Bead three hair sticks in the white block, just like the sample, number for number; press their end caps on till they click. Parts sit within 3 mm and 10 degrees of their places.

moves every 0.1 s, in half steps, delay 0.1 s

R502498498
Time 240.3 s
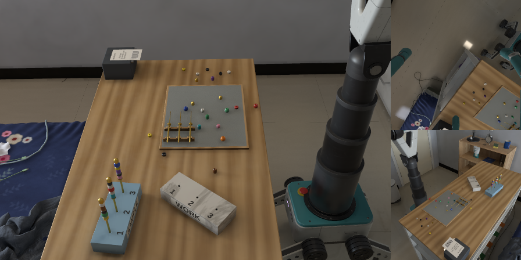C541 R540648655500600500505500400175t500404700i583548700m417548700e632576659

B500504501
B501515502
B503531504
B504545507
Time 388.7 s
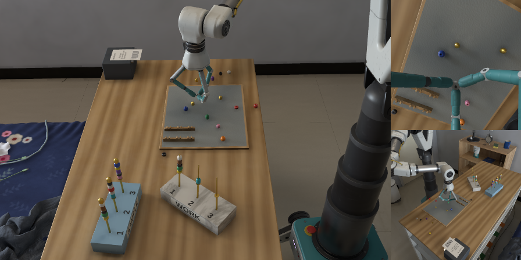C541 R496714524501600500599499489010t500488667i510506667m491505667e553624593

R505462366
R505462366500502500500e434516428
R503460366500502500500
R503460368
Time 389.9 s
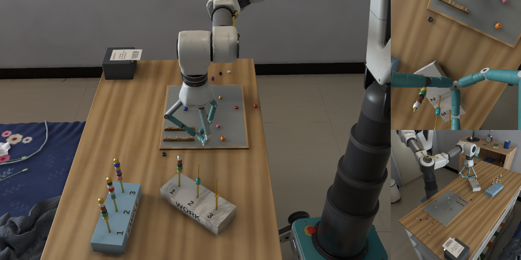C541 R497695456501600500599499485010t500488667i510506667m491505667e523630543

R504466384500502500500
R504474402
R504480422
R504494444
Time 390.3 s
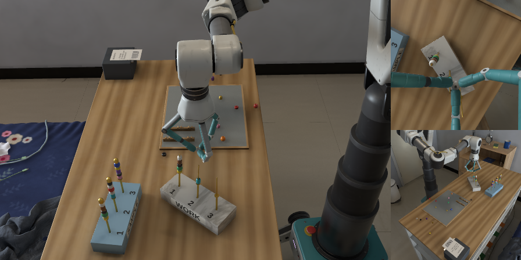C541 R497691438501600500599499484010t500488667i510506667m491505667e519628526

R504504460
hold
hold
R504500496t500502499i498498498m502498499
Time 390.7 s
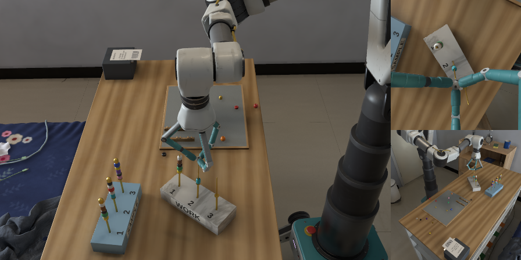C541 R498691433501600500599499484010t500488667i510506667m491505667e519628522

hold
hold
R502498498
hold
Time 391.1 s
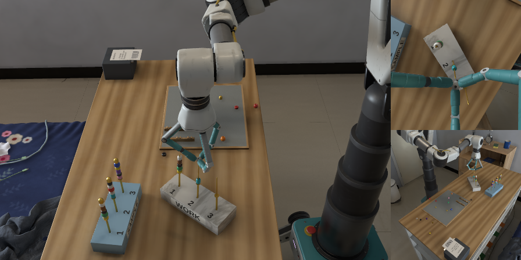C541 R498692433501600500599499484010t500488667i510505667m490505667e519628521

R502500500
R500506500
R500510500
R500512500
R502512500
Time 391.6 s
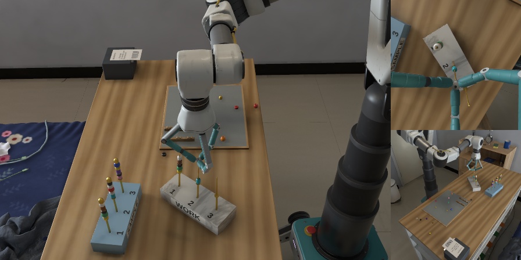C541 R497693433501600500599499484010t500488667i510505667m490505667e520629522

R502512500
R502510500
R502508498i498499500
R502506498
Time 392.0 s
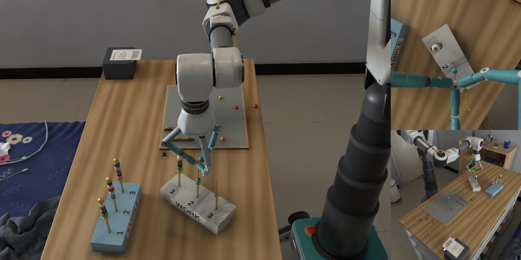C541 R497695433501600500599499484010t500488667i510505667m490505667e520630522

R502506498
R502508498
R502508498
R502510498
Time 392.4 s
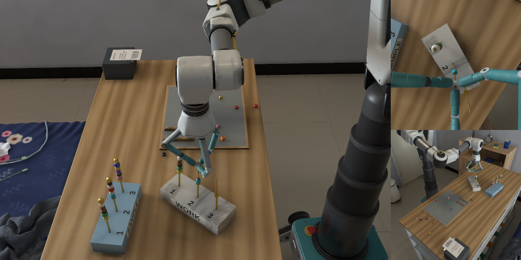C541 R497697433501600500599499484010t500488667i510506668m490505667e520631522

R502512498
R502514498
R502514498
R502512498
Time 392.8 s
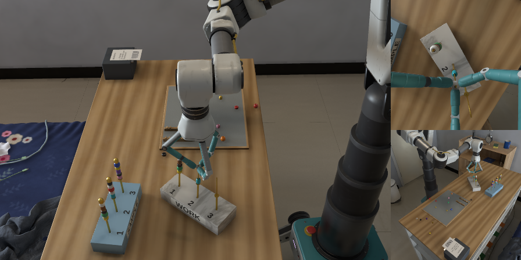C541 R497699433501600500599499484010t500488667i510506668m490505667e521632522

R502512498
R502512498
R502512498
R502512498
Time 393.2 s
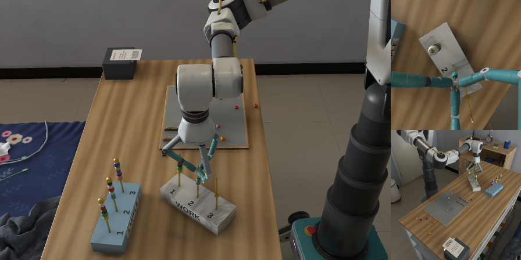C541 R497702433501600500599499484010t500488667i510506668m490505667e521633522

R502512498
R502512498
R502512498i498499498m503500499
R502512498
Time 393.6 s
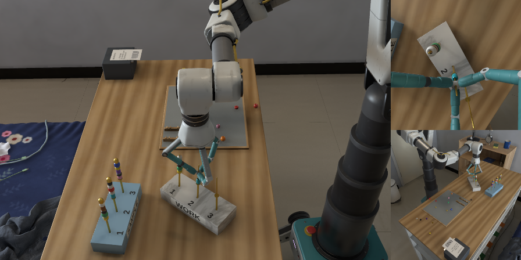C541 R497704433501600500599499484010t500488667i510506667m490505667e522634521

R502512500
R502514500
R502514500
R502514498
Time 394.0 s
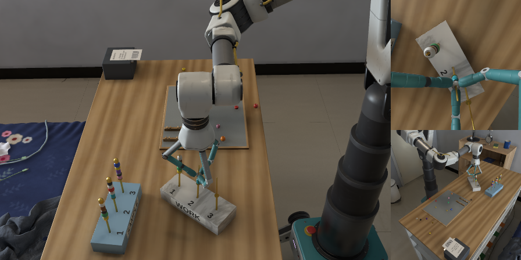C541 R497707433501600500599499484010t500488667i510506667m491505667e522635521

hold
hold
hold
Ri498499499m502499499
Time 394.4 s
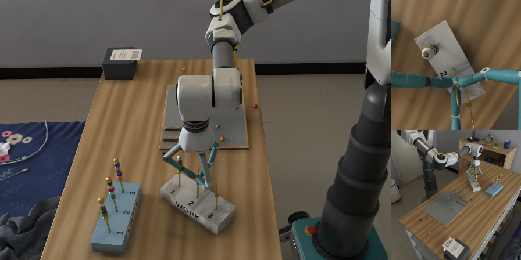C541 R497708433501600500599499484010t500488667i510506667m491505667e522636521

Rt500501500i499500500m501499500
Rt500499500i501500500m499500500
Ri501501500m499501500
Rt500498500i502501500m498501500
